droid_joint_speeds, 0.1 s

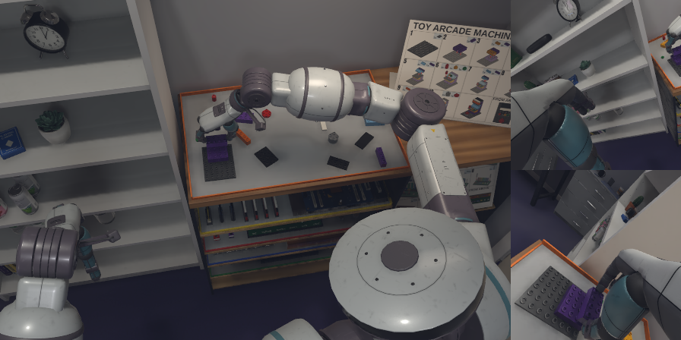R joints 127 31 -82 92 88 -59 -12, 834 42 76, 18 -4 -98, 34 94 3, 36, tips 21 20 153, 21 97 155, 9 56 78. L joints 52 91 22 120 91 -90 31, 561 473 274, 0 0 -100, -100 0 0, 119, tips 21 14 152, 30 -130 154, 6 -130 154. Torso joints 268. Camera 28 340 1183, 49 -26 -83, -47 -88 0

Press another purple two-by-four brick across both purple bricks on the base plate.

[-0.04, 0.00, 0.00, -0.01, 0.00, 0.02, -0.06, 0.83, 0.000, 0.000, 0.000, 0.000, 0.000, 0.000, 0.000, 0.000, 0.000, 0.00, 0.00, 0.00, 0.00, 0.00, 0.00, 0.00, 0.00, 0.000, 0.000, 0.000, 0.000, 0.000, 0.000, 0.000, 0.000, 0.000, 0.000]
